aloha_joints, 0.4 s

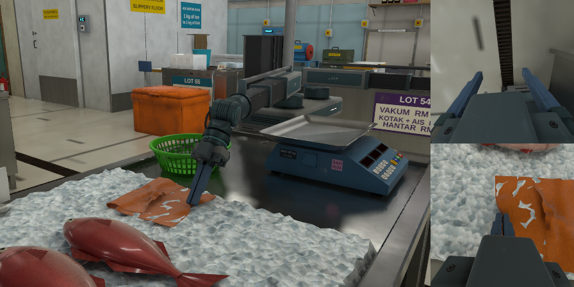R joints 76 200 196 -7 -50 12, 254 -1098 806, 6 -64 -76, -100 -7 -2, 2. L joints 0 154 189 0 -90 0, 793 170 750, 0 0 -100, 0 -100 0, 80. Torso joints 499. Camera 776 -1746 1168, -56 79 -26, 81 58 1
[0.000, 0.154, 0.189, -0.001, -1.572, 0.000, 1.00, 1.332, 0.200, 0.196, -0.118, -0.875, 0.215, 0.02, 0.499]

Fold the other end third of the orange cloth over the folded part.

[0.000, 0.153, 0.189, -0.001, -1.571, 0.000, 1.00, 1.372, 0.198, 0.194, 0.080, -0.859, 0.163, 0.00, 0.499]
